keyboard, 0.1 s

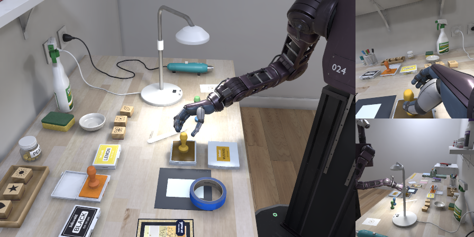R 26 588 793, -36 61 -71, -92 -10 38, 38, tips 12 14 105, 18 65 105, 3 65 105, -11 65 103, -23 66 92. Camera 672, 0 57 82, 100 0 0

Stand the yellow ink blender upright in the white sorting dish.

> a2 f2 s3
